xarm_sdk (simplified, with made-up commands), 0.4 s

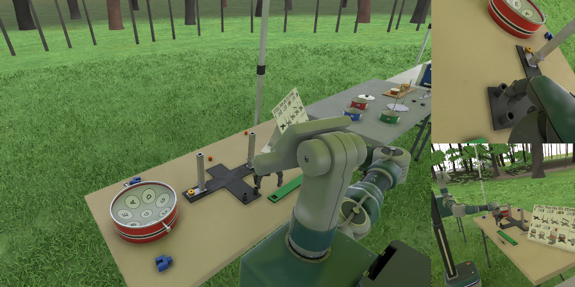R 441 -382 90, -6 4 -100, 60 80 -1, 72, tips 15 3 124, 24 90 126, 6 90 125, -10 40 66, -22 39 59. Base. Camera -93 323 822, 67 -53 -52, -63 -78 -1
arm.set_servo_cartesian([441.3, -382.4, 90.0, -179.6, -4.3, 142.8])
arm.set_gripper_position(636)
arm.move_thumb(14.6, 3.3, 124.4)
arm.move_index(23.7, 90.1, 125.8)
arm.move_middle(6.5, 90.1, 125.2)
arm.move_ring(-10.2, 40.3, 66.0)
arm.move_little(-21.7, 38.8, 59.3)
base.move(0.0, 0.0, 0.0)

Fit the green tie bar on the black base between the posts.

arm.set_servo_cartesian([430.0, -487.1, 83.9, -179.3, -1.7, 112.0])
arm.set_gripper_position(639)
arm.move_thumb(14.9, 2.8, 123.8)
arm.move_middle(6.5, 89.9, 125.2)
arm.move_ring(-10.2, 40.4, 66.2)
arm.move_little(-21.0, 39.5, 59.4)
base.move(-0.1, 0.1, 0.0)
